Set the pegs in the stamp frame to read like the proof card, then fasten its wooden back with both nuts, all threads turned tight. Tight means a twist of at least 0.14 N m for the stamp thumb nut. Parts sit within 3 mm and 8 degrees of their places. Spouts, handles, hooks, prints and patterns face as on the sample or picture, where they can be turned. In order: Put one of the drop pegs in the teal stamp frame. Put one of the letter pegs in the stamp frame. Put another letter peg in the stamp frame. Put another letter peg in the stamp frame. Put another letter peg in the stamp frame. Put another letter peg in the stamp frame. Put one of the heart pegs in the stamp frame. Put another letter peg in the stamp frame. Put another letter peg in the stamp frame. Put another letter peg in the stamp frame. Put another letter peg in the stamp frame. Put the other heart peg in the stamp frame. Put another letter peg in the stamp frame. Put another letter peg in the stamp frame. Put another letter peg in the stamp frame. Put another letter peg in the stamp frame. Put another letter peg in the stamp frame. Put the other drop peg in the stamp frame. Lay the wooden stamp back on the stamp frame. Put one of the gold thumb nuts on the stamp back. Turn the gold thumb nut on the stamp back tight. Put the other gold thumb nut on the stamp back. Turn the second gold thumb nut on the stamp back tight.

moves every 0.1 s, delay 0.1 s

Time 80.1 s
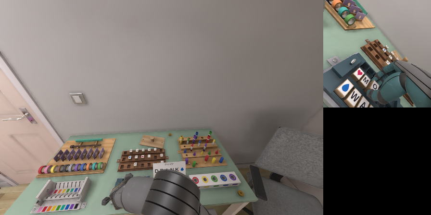C532 R457668319500600500490500599017t513525604i518554605m503554605e505559269

hold
hold
hold
Rt501509498i499494499m500496499
Rt499500500i500499500m500499500
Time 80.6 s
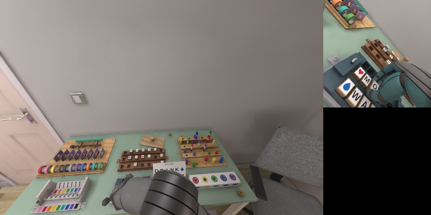C532 R457668319500600500490500599017t513525604i518554605m503554605e505560269

Rt500499500i500501500m500501500
Rt500499500i500502500m500502500
Rt500499500i500502500m500503500
Rt500498500i500503500m500503500
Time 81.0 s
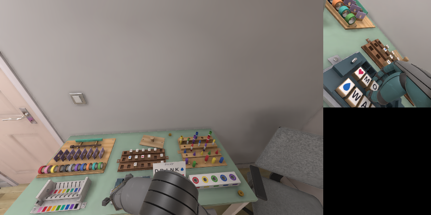C532 R457668318500600500490500599021t513522605i518556605m503556606e505560269

hold
Ri500501500m500502500
Rt500498500
hold
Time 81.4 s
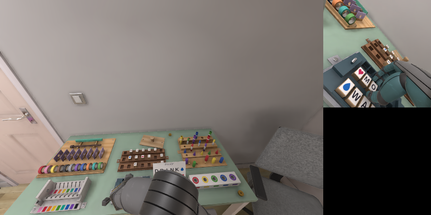C532 R457668319500600500490500599024t513521604i518558605m503559606e505560269

R501497501t500498500
R501491501
R501487504t500497500
R502485510t500499500
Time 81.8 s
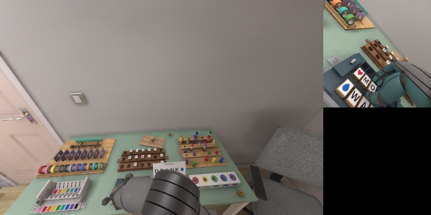C532 R457667319500600500489500599026t513520604i518558605m503559606e505559269

R505488523
R507492540t500501500i500501500
R510496555500501501500
R512498566
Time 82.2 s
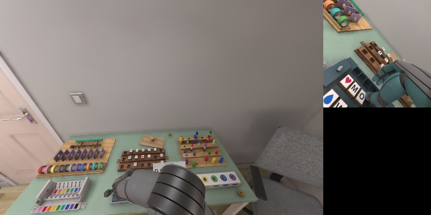C532 R458664326500600500490500599027t513519604i518558605m503559606e508558271

R513499572500501501500
R514499575500501500500
R513499576500502500500
R514499576
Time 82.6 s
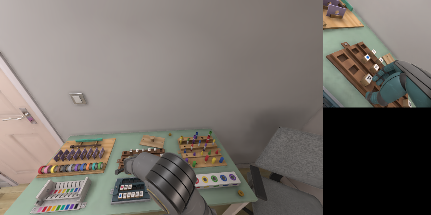C532 R462664348500600500491500600027t513520604i518559605m503559606e506561280

R513500572
R512501565
R510505552
R507511535
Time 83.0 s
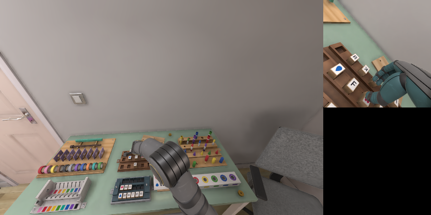C532 R466664372500600499492501600027t513520604i518559605m503559606e506569296

R504515520
R502515509
R501511503
R501507500
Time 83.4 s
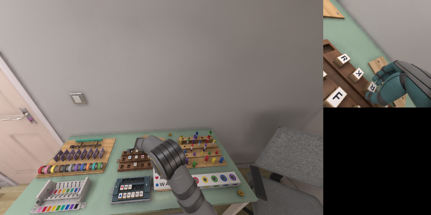C532 R466669377500600500492500600027t513520604i518559605m503559606e505573300

hold
R501501500
hold
hold
Rt500505500i500495500m500494499
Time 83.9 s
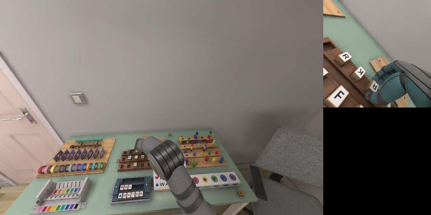C532 R466669377500600500492500600027t513520604i518559605m503559606e504573300

hold
Ri500494500m500494500
Rt499499500m500499500
Rt500507498i500496498m500498499
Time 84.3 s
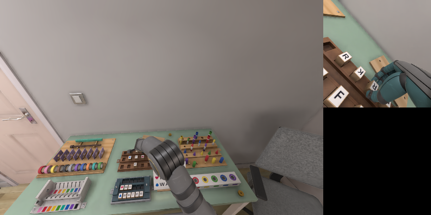C532 R466669377500600500492500600020t513522605i518554606m503554606e504573300

Rt501515496i499492497m500497498
Rt502520493i499489496m500495497
Rt502519494
R501496500m501494498
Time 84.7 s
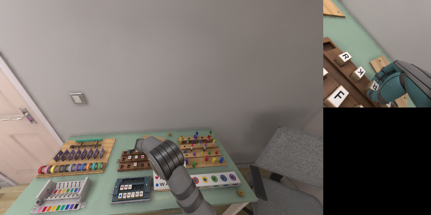C532 R466669377500600500492500600017t513525604i517554605m503554605e504573300

R501491500i500488496
R501482500500499500500
R500474499500495500500
R500472495500486500500
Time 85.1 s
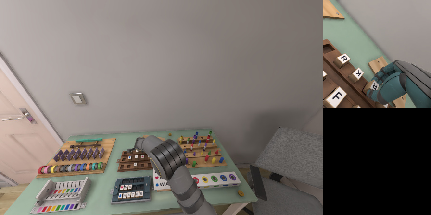C532 R466665377500600500491500600017t513525604i518554605m504554605e506571299

R500478491500472500500
R500487484500460501500
R500495478499452501500
R499498472500448501500
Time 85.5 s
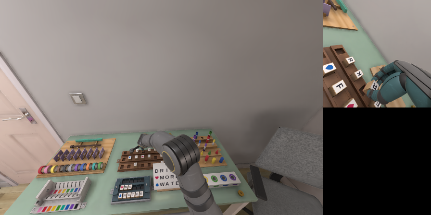C532 R466661374500600499463501593017t513525604i518554605m504554605e514567300

R498498466500447501500
R498497462501446501500
R497495460500446502500
R497494460500445502500e572551532
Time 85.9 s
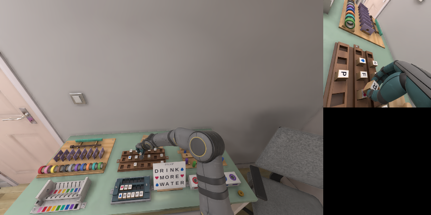C532 R466661363502600499419502558017t513525604i518554605m504554605e535569308

R497494460500445502500
R498495460500445502500
R498496460500446502500
R498498459499446501500
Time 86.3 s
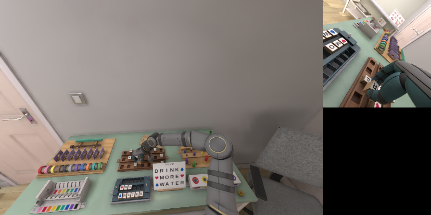C532 R465660350501600501400501503017t513525604i518554605m504554605e555584317

R498499458499445501500
R498500457499445500500
R498500457499445500500
R498500459499446500500e473523513
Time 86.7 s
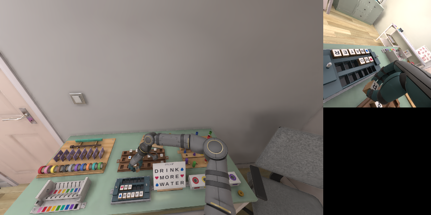C532 R464660335500600501420500440017t513525604i518554605m504554605e554598324

R498499461500446500500e469519511
R498500465500446500500
R499500470500446500500
R499501476500451500500
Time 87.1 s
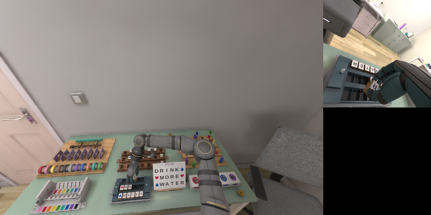C532 R463660323500600501467500406017t513525604i518554605m504554605e544603327

R500502483500458500500t503518494
R500505489500470500500
R500508494500482499500
R501508498
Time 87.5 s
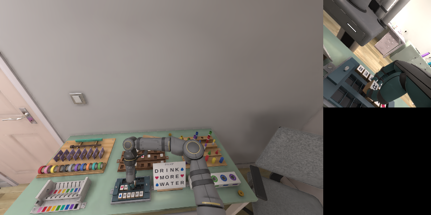C532 R463661319499600500505500400017t514525604i518554605m504554605e534605327

R501506500
hold
hold
hold
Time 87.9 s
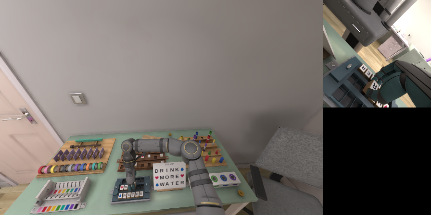C532 R463663319500600500507500400017t514525604i518554605m504554605e533606327

hold
hold
hold
R501499499
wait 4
R499502500500498500500
R498505500500496500500
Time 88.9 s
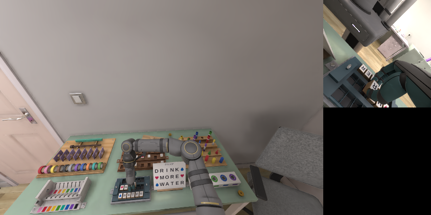C532 R463663319500600500507500400017t514525604i518554605m504554605e534605327

R498507499500495500500
R499507500
R501506500
R501506500500500501500
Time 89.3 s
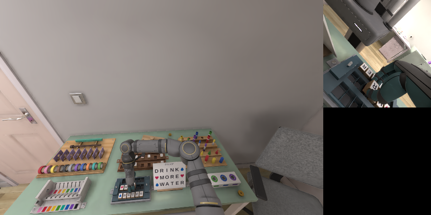C532 R462664318500600500511500401017t514525604i518554605m504554605e532606327

R501506500
R501506500
R501505500
R500504500
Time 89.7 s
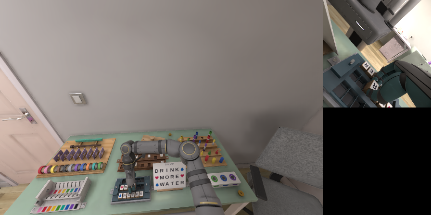C532 R462667318500600500512500401017t514525604i518554605m504554605e532607327

hold
hold
hold
hold
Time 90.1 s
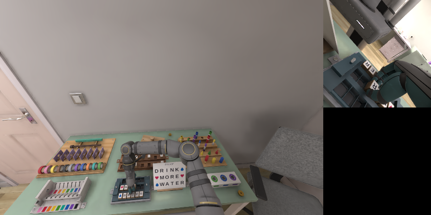C532 R462668318500600500511500401017t514525604i518554605m504554605e532608327

Rt501509498i499494499m500497499
Rt499500500i500499500m500499500
Rt500499500i500501500m500501500
Rt500499500i500502500m500502500
Rt500499500i500502500m500503500
